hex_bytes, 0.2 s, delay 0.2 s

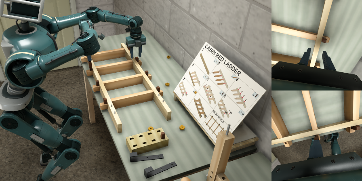R -268 839 1416, 1 100 0, 33 0 -94, 0. L 1 851 1473, 0 100 0, 94 0 34, 39. Base. Camera 964, 0 60 80, 100 0 0

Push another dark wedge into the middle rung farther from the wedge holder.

7FF7FF86A800800800FF5800800800800800800A4F800800800
